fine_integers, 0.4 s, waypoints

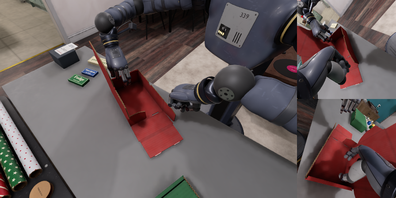R 520 -153 104, 0 -1 -100, 12 99 -1, 53, tips 15 13 125, 23 80 126, 7 80 126, -10 40 66, -21 39 59. L 416 116 117, 10 1 -99, -13 99 0, 0, tips 21 -44 80, 17 -47 124, 6 -44 74, -10 -40 66, -23 -39 60. Base. Camera 644 337 526, -28 -59 -75, -88 47 -5
51952,-15294,10415,-1911,-31313,116,5254,1473,1268,12461,2348,8003,12579,654,8041,12566,-965,3979,6573,-2103,3866,5909,41605,11590,11705,-1976,30328,86,0,2120,-4437,8038,1733,-4696,12425,612,-4361,7448,-992,-4003,6624,-2265,-3881,5972,0,0,0

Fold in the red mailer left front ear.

52083,-14027,8673,-2166,-31348,-6,5238,1480,1278,12463,2346,7968,12579,649,8008,12562,-968,3984,6591,-2085,3879,5871,41606,11552,11687,-1974,30331,92,0,2149,-4462,7996,1686,-4771,12480,600,-4305,7478,-1011,-3967,6687,-2264,-3882,5964,-1,1,-2
